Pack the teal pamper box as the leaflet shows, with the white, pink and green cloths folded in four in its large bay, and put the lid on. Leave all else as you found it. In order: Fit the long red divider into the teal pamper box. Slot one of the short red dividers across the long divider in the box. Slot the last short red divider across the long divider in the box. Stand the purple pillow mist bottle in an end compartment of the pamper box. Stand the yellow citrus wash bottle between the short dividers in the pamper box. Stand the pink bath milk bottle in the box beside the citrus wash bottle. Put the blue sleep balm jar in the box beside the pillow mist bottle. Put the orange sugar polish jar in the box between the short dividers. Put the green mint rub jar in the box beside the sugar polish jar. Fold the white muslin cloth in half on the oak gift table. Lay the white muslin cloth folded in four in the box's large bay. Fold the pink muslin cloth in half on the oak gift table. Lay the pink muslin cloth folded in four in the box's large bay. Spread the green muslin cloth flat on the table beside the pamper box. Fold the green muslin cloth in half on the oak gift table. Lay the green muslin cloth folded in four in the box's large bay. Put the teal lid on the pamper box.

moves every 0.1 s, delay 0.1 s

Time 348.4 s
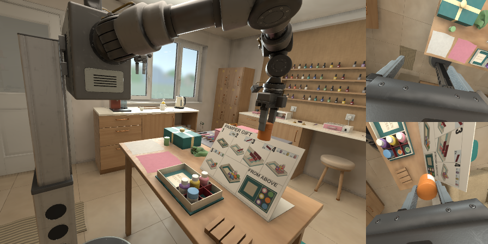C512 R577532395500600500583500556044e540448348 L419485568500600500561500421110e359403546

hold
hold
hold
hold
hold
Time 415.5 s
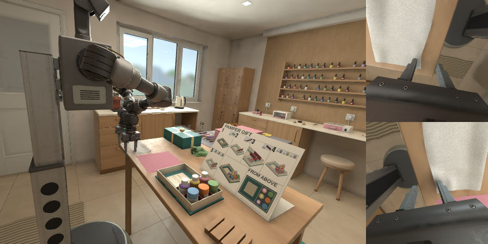C512 R422610501500600500582500557051e472514480 L398610537501600499418500443050e384515592

R503475504500494500500 L502470511
R505478508500489500500 L503469521500500500495e491465513
R507485511500485500500 L504471531e479463517
R507490514500482500500 L504473537500500501493e471465518
R508494514500481500500 L504475540
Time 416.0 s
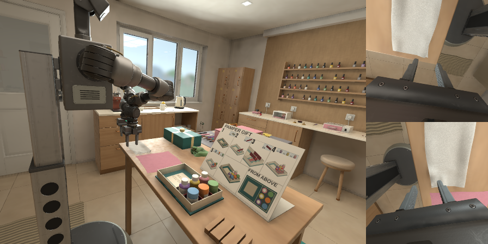C512 R424599504500600500572500569051e474506482 L399595546501600500418500443042e377500599

R509494515500480500500 L505475541500500500497
R509493514500480500500e499486504 L504476540
R509493515500480500500e499484504 L505476539
R509493515500481500500 L504479534501500501500
R509494514500481500500 L503482529501500501497
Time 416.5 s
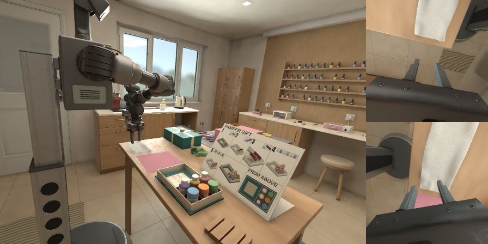C512 R428596512500600500544500590051e474499483 L402583566500600499418500443039e361487604

R509494514500481500500 L503487520
R508495513500480500500 L502492513
R505496512500480500500 L501496506
R502497510500481500500e497497502
R500498509500481500500e496503502
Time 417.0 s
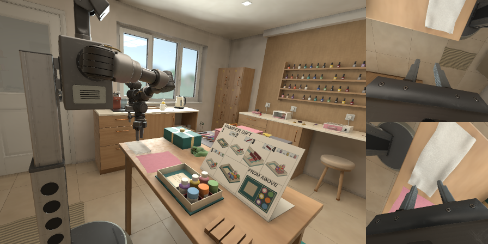C512 R432594518500600500512500599051e473495485 L403578573500600500418500443036e358484605

R499499509501481500500e495503503 L500500500
R499501508501481500500
R499500508500480500500
R499500508500480500500e495500503
R499500509500481500500e496504502
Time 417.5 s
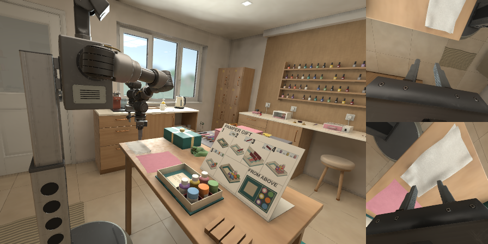C512 R432593523500600500479500598051e470495487 L403578573500600500418500443036e358484605

R499500508500481500500e495504502
R499500508500481500500
R498499507500483500500e495501502
R499500506500486500500e497506501
R499500504500490500500e499505500
